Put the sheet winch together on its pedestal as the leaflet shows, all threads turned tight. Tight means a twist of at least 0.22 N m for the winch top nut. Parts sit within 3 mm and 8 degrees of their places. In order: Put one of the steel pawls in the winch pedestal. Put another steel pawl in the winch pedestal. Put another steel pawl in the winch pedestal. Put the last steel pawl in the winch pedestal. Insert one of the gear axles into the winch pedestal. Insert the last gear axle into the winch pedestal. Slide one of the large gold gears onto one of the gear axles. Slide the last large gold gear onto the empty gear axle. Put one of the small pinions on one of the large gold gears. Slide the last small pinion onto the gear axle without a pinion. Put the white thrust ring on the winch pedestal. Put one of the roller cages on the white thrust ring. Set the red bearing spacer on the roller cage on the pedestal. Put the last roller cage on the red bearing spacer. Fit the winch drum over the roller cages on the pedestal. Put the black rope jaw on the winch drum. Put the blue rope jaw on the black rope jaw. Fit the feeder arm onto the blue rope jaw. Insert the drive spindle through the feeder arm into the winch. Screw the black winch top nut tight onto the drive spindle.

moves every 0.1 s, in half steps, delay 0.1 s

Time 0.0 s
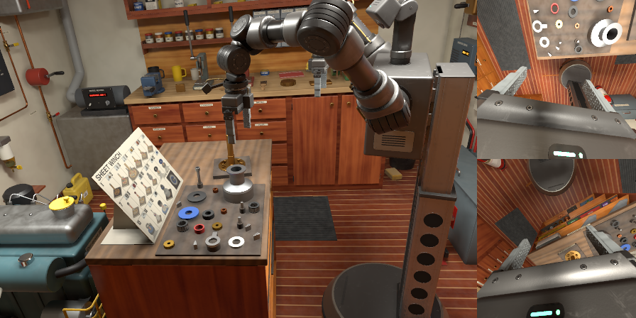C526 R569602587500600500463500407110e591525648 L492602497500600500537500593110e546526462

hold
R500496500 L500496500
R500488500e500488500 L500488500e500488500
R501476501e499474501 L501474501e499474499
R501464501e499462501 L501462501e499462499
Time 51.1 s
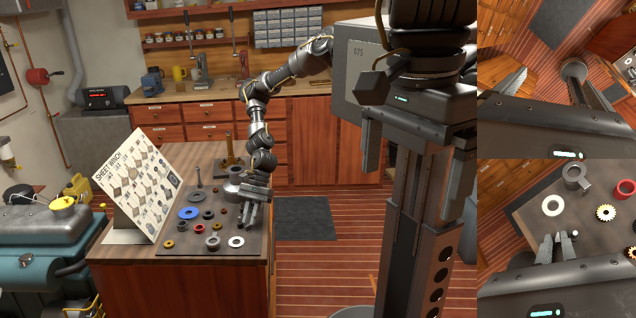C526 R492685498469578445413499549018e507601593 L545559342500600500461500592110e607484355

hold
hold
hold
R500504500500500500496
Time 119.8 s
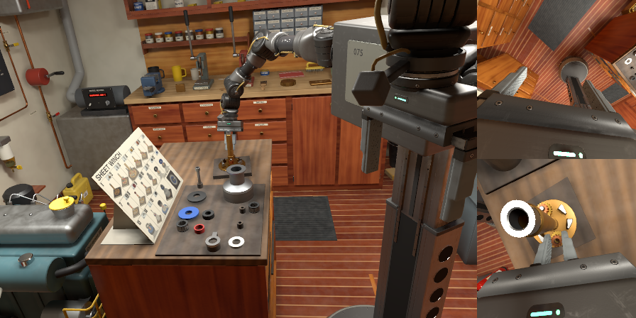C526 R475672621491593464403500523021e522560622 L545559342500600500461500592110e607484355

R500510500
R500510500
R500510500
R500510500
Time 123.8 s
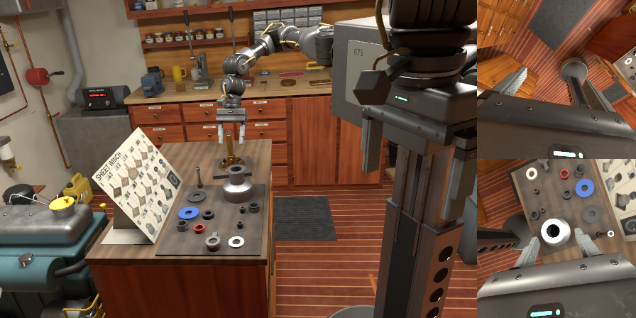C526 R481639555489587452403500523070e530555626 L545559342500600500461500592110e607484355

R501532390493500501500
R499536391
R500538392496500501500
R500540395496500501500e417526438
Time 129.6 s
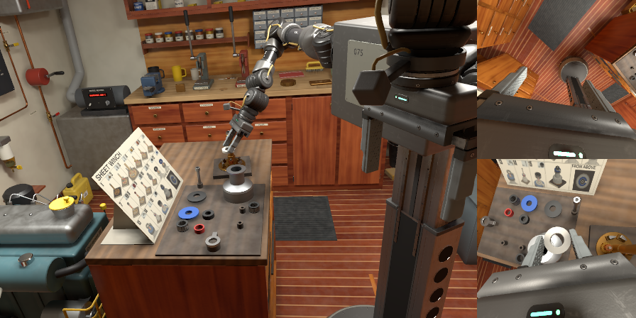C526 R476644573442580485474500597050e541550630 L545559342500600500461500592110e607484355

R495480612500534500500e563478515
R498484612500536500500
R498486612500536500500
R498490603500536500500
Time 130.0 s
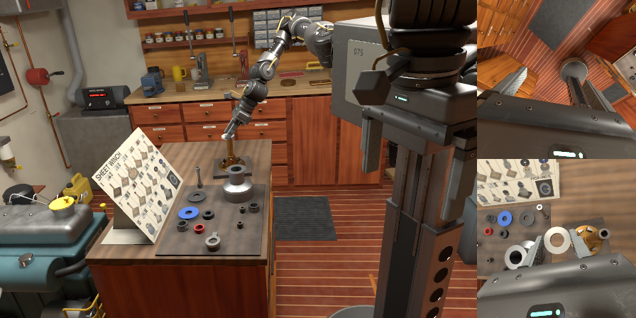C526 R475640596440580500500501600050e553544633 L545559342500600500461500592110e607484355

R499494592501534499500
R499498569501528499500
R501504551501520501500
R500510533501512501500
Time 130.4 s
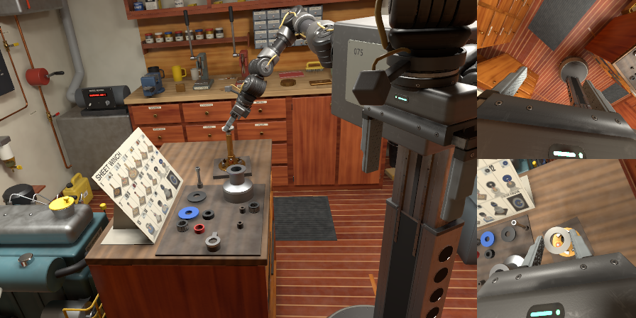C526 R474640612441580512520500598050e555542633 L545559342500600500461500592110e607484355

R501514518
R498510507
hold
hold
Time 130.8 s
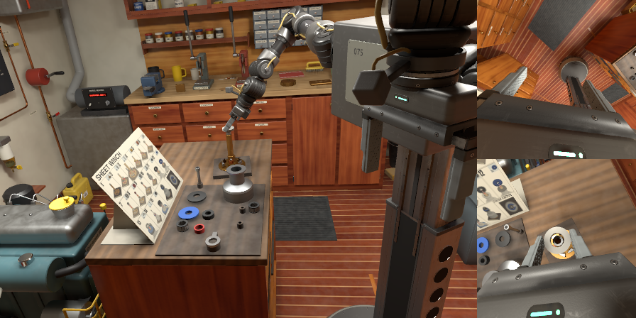C526 R474642615441580514523500597050e554543633 L545559342500600500461500592110e607484355

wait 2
R501502499
R501506499
R501514499
R500518500
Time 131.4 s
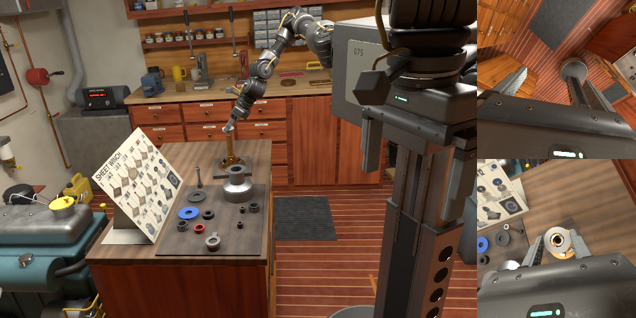C526 R474643614441580514522500597050e554543633 L545559342500600500461500592110e607484355

R500520500e492514500
R500520500
R500520500
R500524500
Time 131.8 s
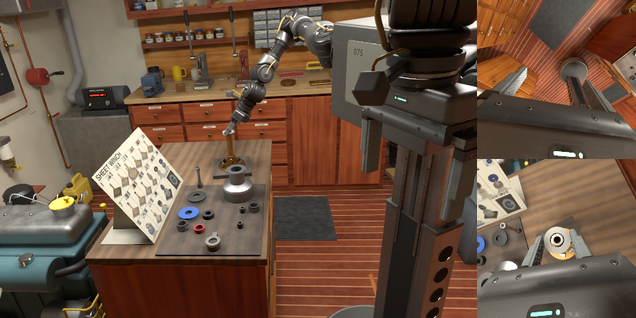C526 R474647614441580514522500597050e551546633 L545559342500600500461500592110e607484355

R500538500
R500552500
R500560500
R500562500
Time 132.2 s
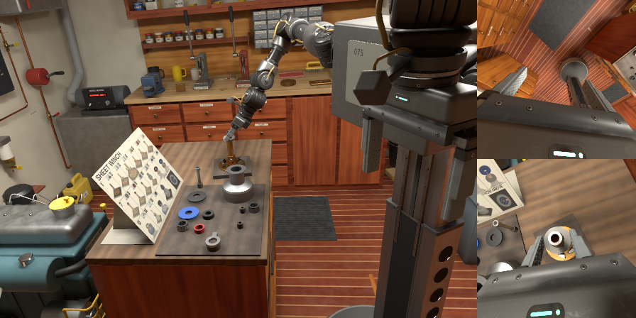C526 R474656614441580514522500597050e544550631 L545559342500600500461500592110e607484355

R500560500
R501558499
R501546499
R501532499
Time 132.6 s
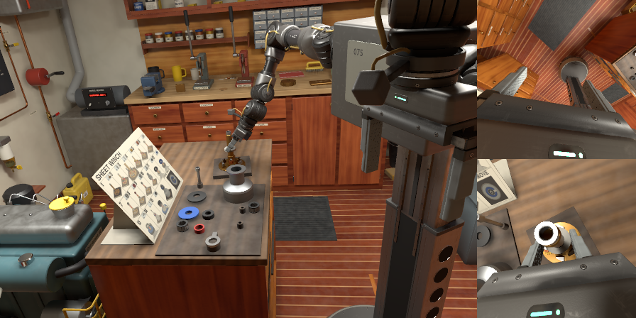C526 R474669615441580514522500597050e534556628 L545559342500600500461500592110e607484355

R500518500
R500510500
hold
hold
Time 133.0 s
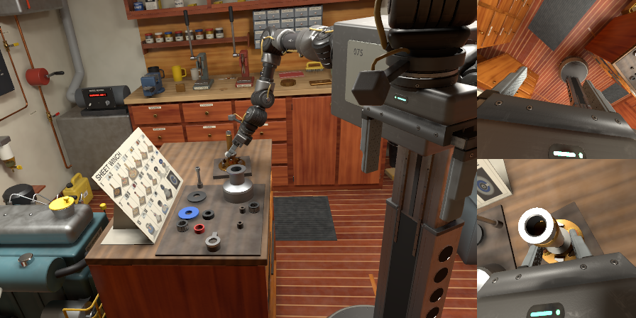C526 R474672615441580514522500597050e531558627 L545559342500600500461500592110e607484355

hold
R500502500500500500510
R500502500500500500509
hold
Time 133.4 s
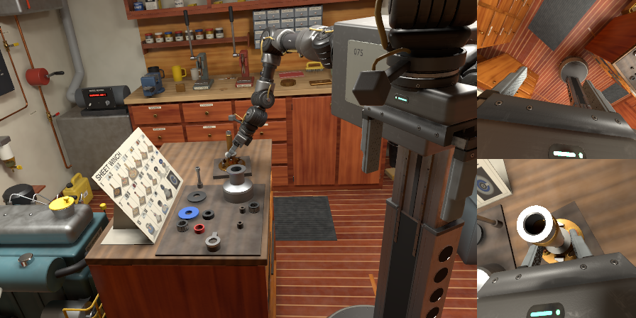C526 R474673615441580514522500597060e531558627 L545559342500600500461500592110e607484355

hold
R501496499
R506486497
R513474496
R530458483500496500500e533468515
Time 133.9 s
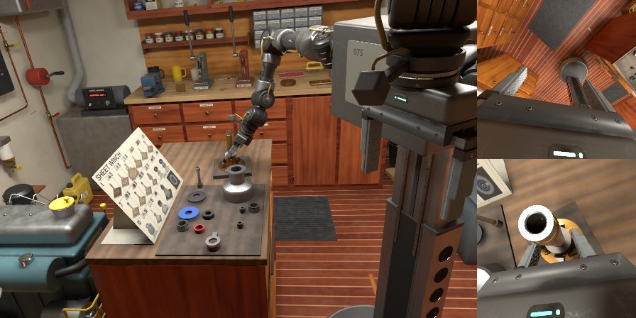C526 R475671614441580514522500597059e534556628 L545559342500600500461500592110e607484355

R546444467499490499500e545456516 Le500500497
R554436446499482499500
R550438428499474499500
R544444412499470499500
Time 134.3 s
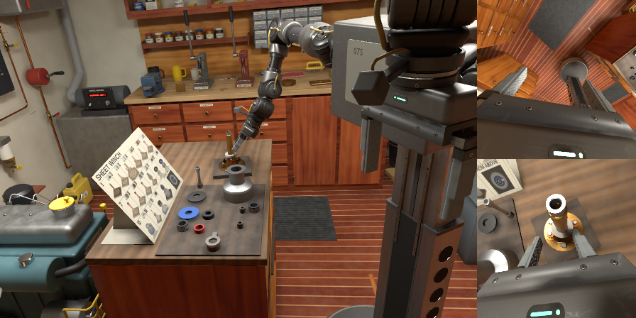C526 R485659606441580508513500599059e543547631 L545559342500600500461500592110e607484355

R537454405500468497500
R529464396500466497500
R523472390500464497500
R519482386499462499500
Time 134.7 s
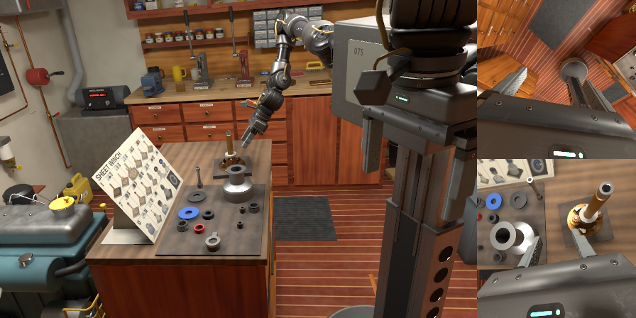C526 R492650585442581494490500599059e545544631 L545559342500600500461500592110e607484355

R516490383499462499500
R512500384500462497500
R509508387500464497500
R506518387500464497500
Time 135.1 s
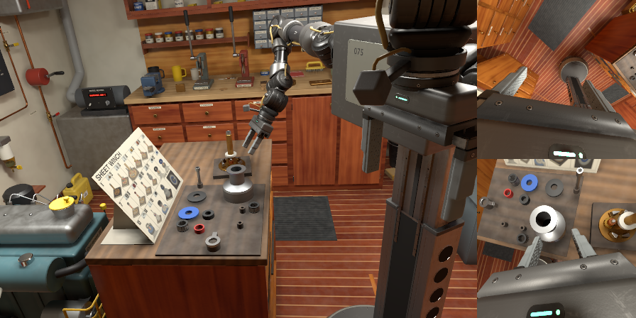C526 R496648561447582479463500593059e535553628 L545559342500600500461500592110e607484355

R503530387501462499500
R502544394501464499500
R503558404500466497500
R501572419500470497500e428566444
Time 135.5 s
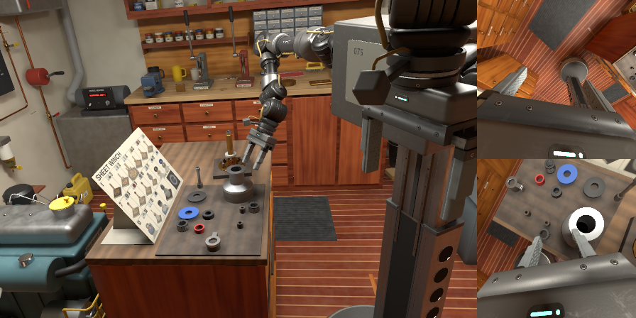C526 R497656538455583467440500580059e519568619 L545559342500600500461500592110e607484355

R499580438501474499500
R498576460501482499500
R502568479500490500500
R503550492
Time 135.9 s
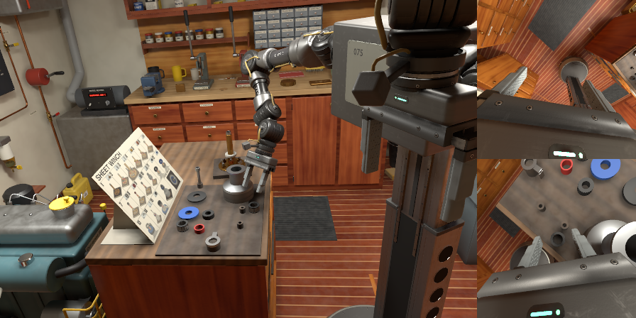C526 R497672526463584461427500569059e510580609 L545560342500600500461500592110e607484355

R503530497500500500500
R501514501
hold
R500500500
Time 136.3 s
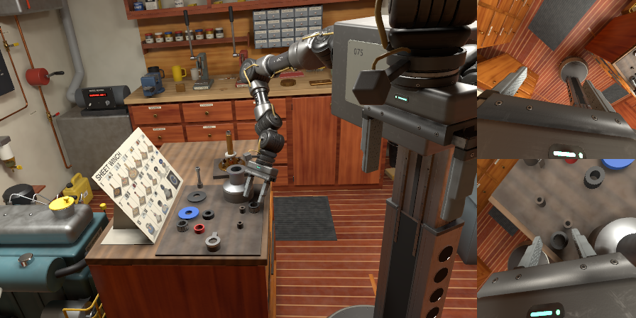C526 R497678526463584460427500568059e509583607 L545559342500600500461500592110e607484355

hold
R500500500
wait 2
R500516500
R499532501
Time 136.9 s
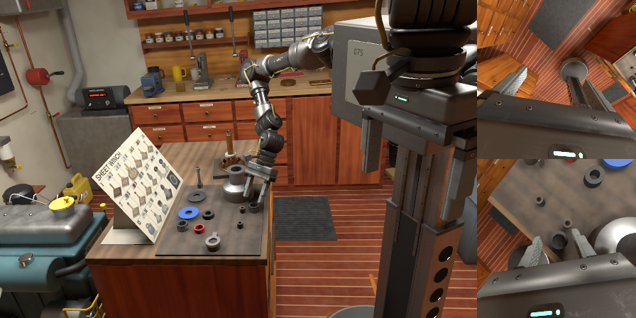C526 R497679526463584460427500568059e509584607 L545559342500600500461500592110e607484355

R499540501
R499538501
R500528500
R501516501
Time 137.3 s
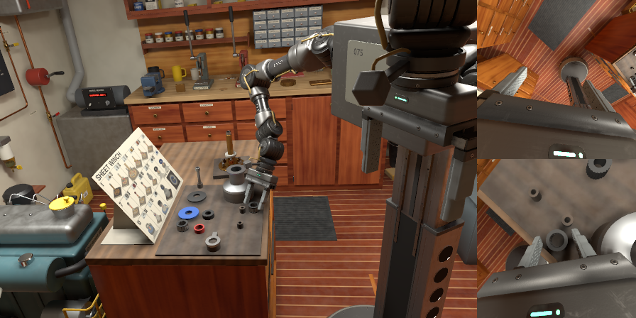C526 R497687526463584460427500568059e509588604 L545559342500600500461500592110e607484355

R501508499
R500502500
hold
R500500500500500500471
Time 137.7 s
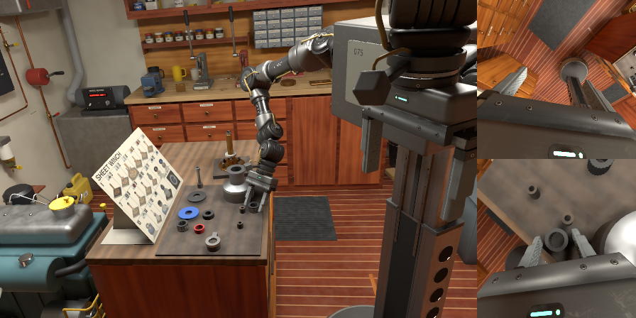C526 R497688526463584460427500568059e509589604 L545559342500600500461500592110e607484355

R500500500
hold
hold
hold
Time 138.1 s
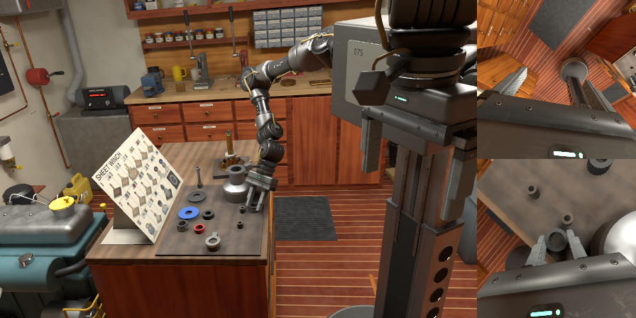C526 R497688526463584460427500568040e509589604 L545559342500600500461500592110e607484355

hold
R500496500
R500482500
R500462500
R500434506e502452526
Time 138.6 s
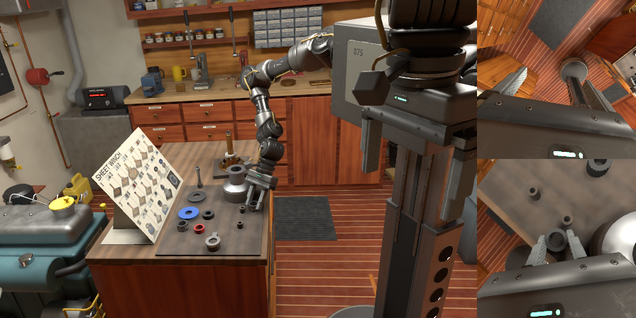C526 R497684526463584460427500568040e509587605 L545559342500600500461500592110e607484355

R498410516500502500500e509432538
R493398528500504500500
R492396541500504500500
R488404555500506500500
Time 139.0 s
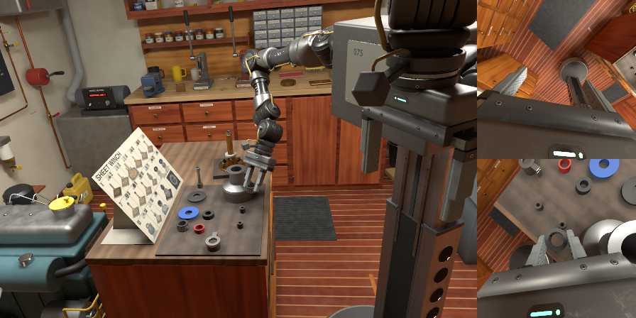C526 R496664531462584461428500570040e514571615 L545560342500600500461500592110e607484355

R484412567500506500500
R481422579500506500500
R479432586500508500500
R476442594500508500500
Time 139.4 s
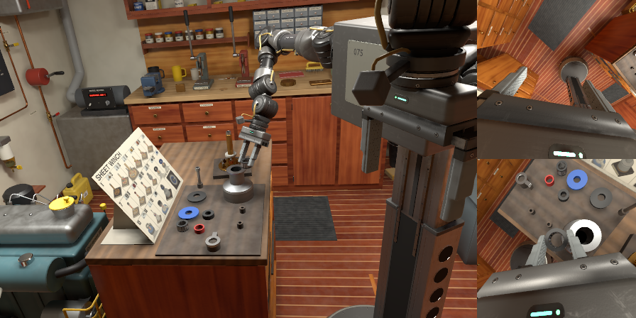C526 R492647547460584463432500573040e532555627 L545559342500600500461500592110e607484355

R476450600500508500500
R476460603500508500500e590462523
R473468605500508500500e582468517
R473476608500508500500e568472511
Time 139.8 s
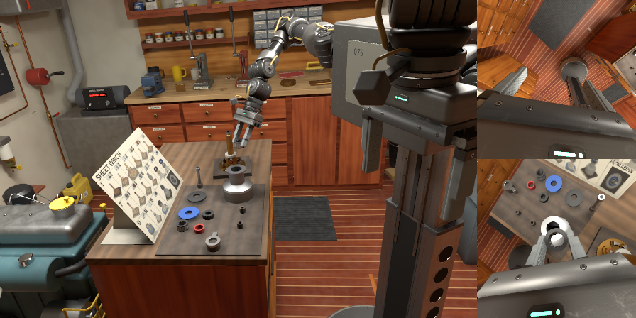C526 R485637572458584465437500578040e551545632 L545559342500600500461500592110e607484355

R474482610500510500500e551478504
R474490610500510500500e538484503
R474496610501508501500e525490501
R473502608501508501500e514496500
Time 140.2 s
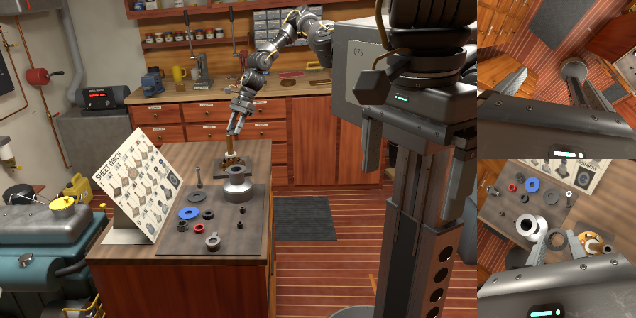C526 R480635592456584468441500581040e560542633 L545559342500600500461500592110e607484355

R474508601500510500500e503500500
R479516588501510499500e492506500
R484520570503508500500
R490522542
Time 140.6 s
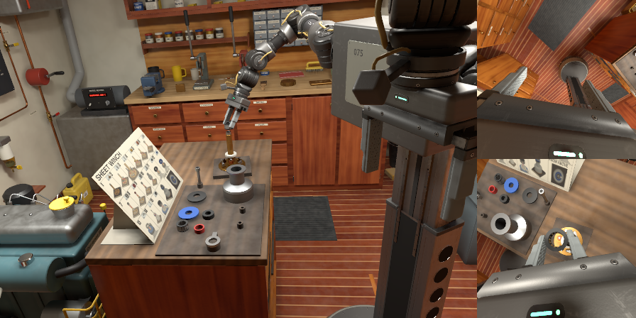C526 R475638611454584471447500585040e559542633 L545559342500600500461500592110e607484355

R495520521
R500512506500500500500
R500504500
hold
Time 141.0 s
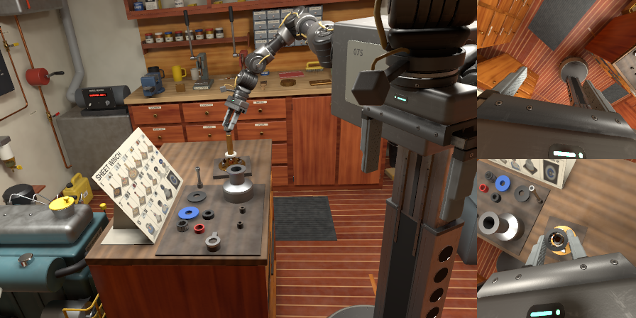C526 R475641614454584471447500585040e557543633 L545559342500600500461500592110e607484355

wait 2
R500502497
R499506496
R500512497
R500516500
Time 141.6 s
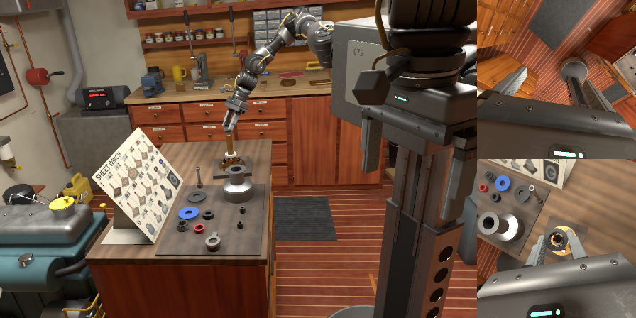C526 R475643613454584471447500585040e556544633 L545559342500600500461500592110e607484355

R500520500
R500520500
R500520500
R500522500
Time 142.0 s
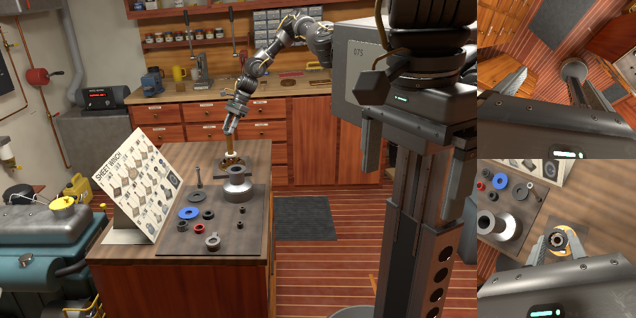C526 R475646613454584471447500585040e554546633 L545559342500600500461500592110e607484355

R501536499
R500548500
R500554500
R500554500
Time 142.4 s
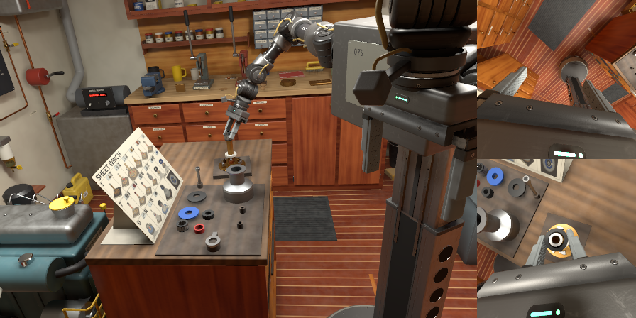C526 R474655613454584471447500585040e548549632 L545559342500600500461500592110e607484355

R500554500
R500550500
R500540500
R501530499
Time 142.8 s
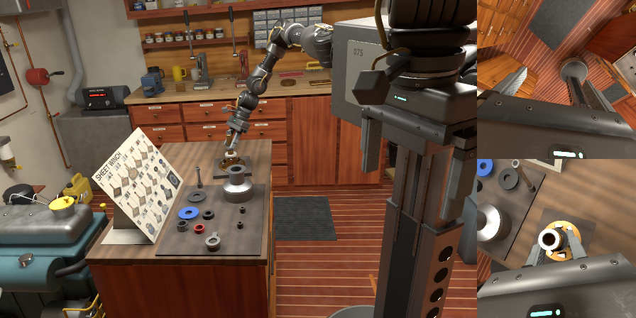C526 R474666613454584471447500585040e540554630 L545559342500600500461500592110e607484355

R501520499
R500512500
hold
hold
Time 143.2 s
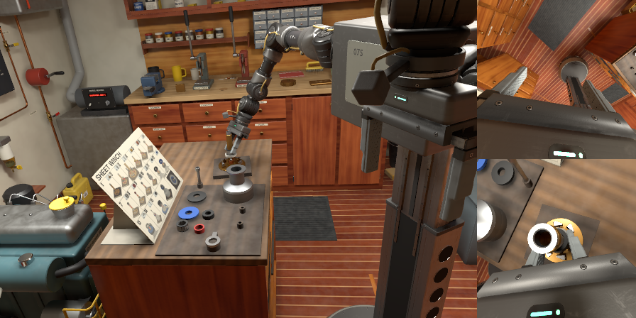C526 R474670613454584471447500585040e537555629 L545559342500600500461500592110e607484355

hold
hold
R500502500500500500510
R500502500500500500508
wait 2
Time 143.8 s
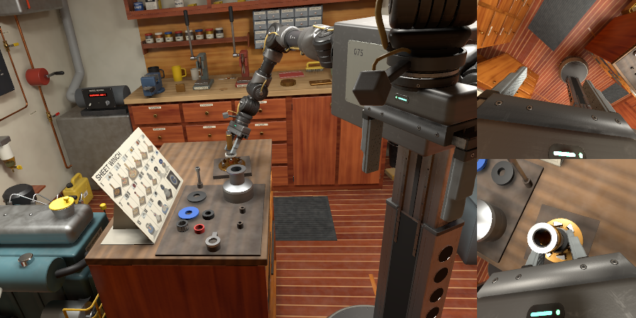C526 R475670613454584471447500585048e537555629 L545559342500600500461500592110e607484355

R500500500
hold
R500488500
R500472500
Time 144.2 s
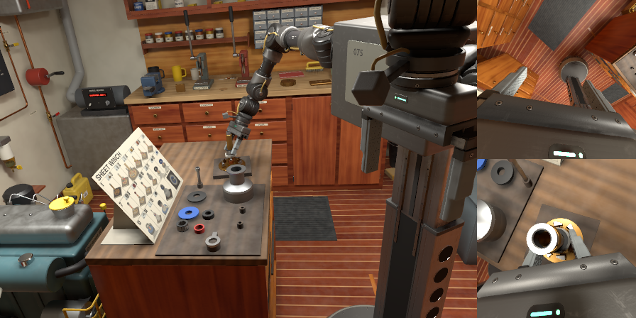C526 R474670613454584471447500585048e537555629 L545559342500600500461500592110e607484355

R501450499
R501432499
R507420502
R517420506
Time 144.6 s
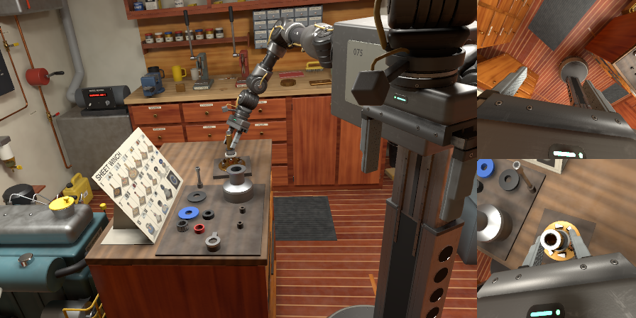C526 R475658613454584471447500585048e548548632 L545559342500600500461500592110e607484355

R524416502
R529412490
R522420468500500500505
R512438442
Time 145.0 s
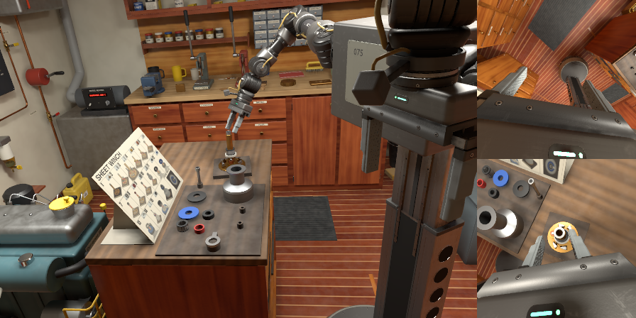C526 R480640613453584472447499585048e561539633 L545559342500600500461500592110e607484355

R497460418
R486482401
R476502390
R472516389
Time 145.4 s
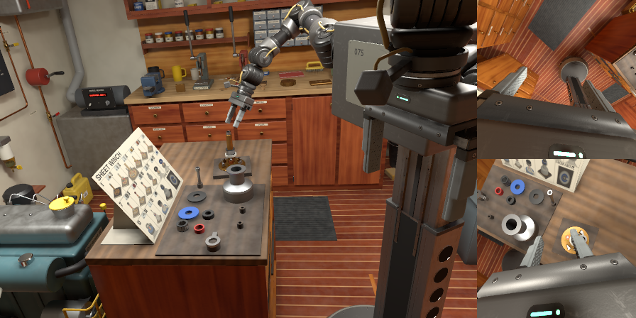C526 R479633594453584472447499585053e557538633 L545559342500600500461500592110e607484355

R469524392
R469530392
R469536394
R468540396
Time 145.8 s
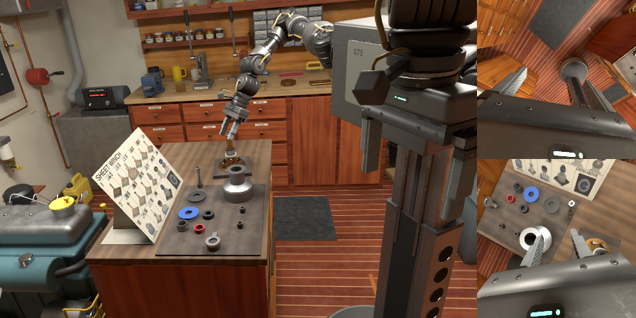C526 R473639571454584472447500585053e539548630 L545559342500600500461500592110e607484355

R468542399
R466544397
R466546400
R465548401e407558436
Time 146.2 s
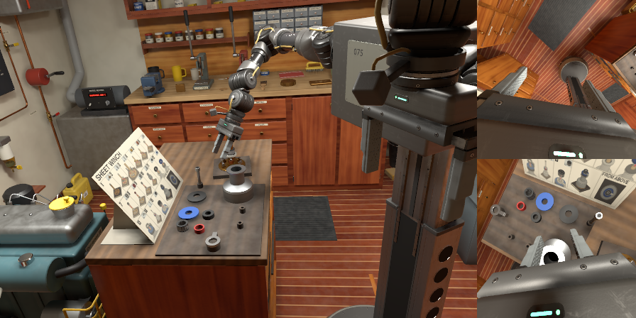C526 R466648550454584472447500585053e519561620 L545559342500600500461500592110e607484355

R465550401
R465552404
R468556404
R466556406
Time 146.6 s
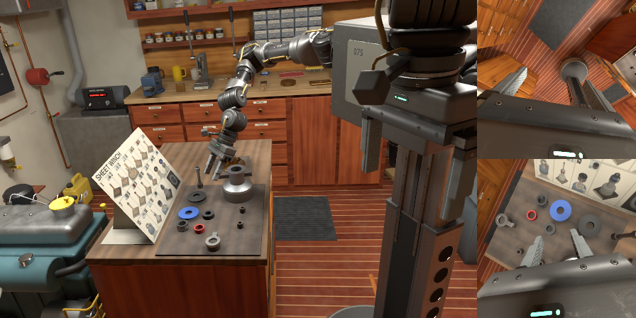C526 R459659529454584472447500585053e502573603 L545559342500600500461500592110e607484355

R465556407
R467558410
R473556421
R477550434
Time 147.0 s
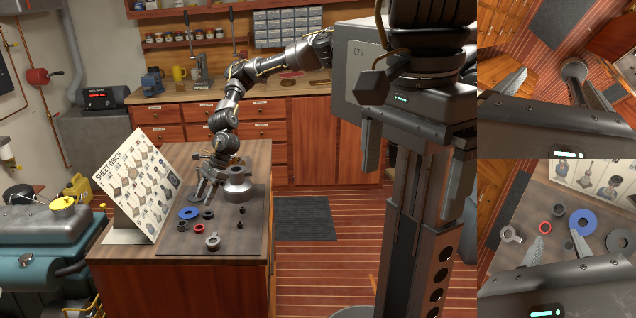C526 R452671509454584472447500585053e492585585 L545559342500600500461500592110e607484355

R482540454e483528447
R489530474e491516470
R495520489e495510483
R500510497
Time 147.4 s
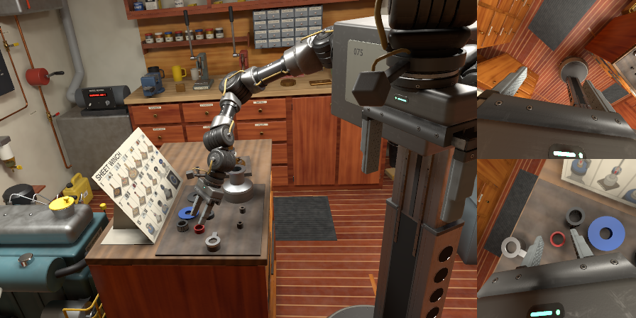C526 R449679500454584472447500585053e490590577 L545560342500600500461500592110e607484355

hold
hold
hold
hold
R500512500
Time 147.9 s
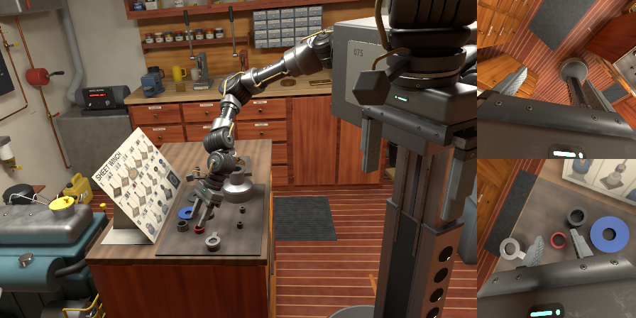C526 R449680500454584472447500585053e489590577 L545559342500600500461500592110e607484355

R501526501
R501534501
R501532501
R500526500
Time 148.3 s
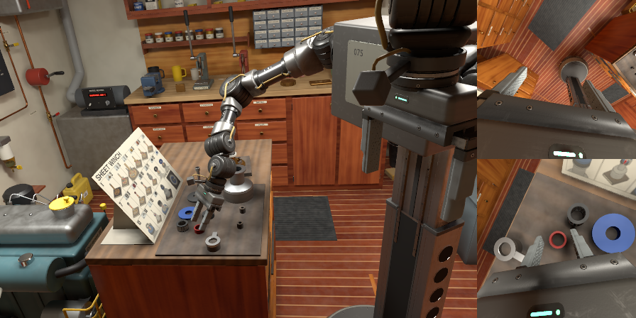C526 R449685500454584472447500585053e490593575 L545559342500600500461500592110e607484355

R500516500
R500506500
hold
hold
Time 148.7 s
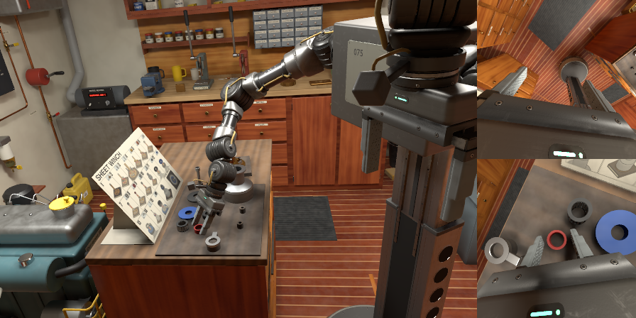C526 R449688500454584472447500585053e491595574 L545559342500600500461500592110e607484355

R500500500500500500472
hold
hold
hold
hold
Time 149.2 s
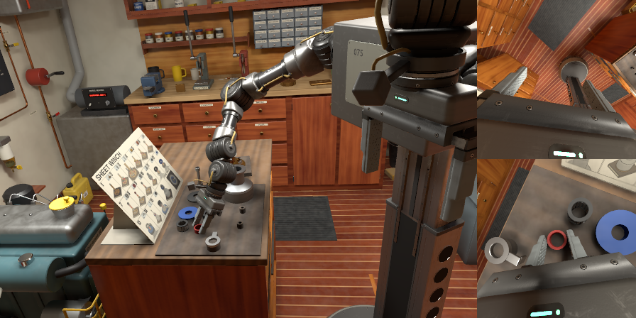C526 R449688500454584472447500585035e491595574 L545559342500600500461500592110e607484355

hold
R501492501
R503482506
R505468523
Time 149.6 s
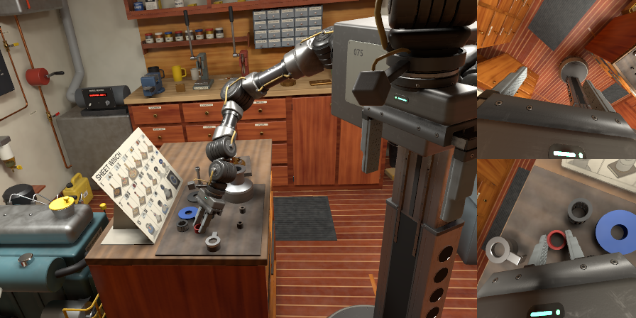C526 R449687501454584472447500585035e491594575 L545559342500600500461500592110e607484355

R511456547
R516448573
R523448588
R523450597
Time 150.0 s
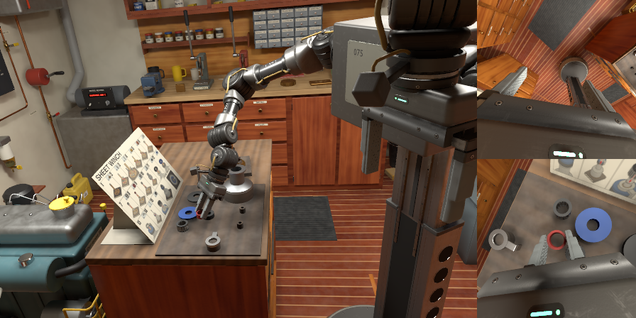C526 R452677514454584472447499585035e495585590 L545560342500600500461500592110e607484355

R524450598
R524452598
R524454598
R524456598
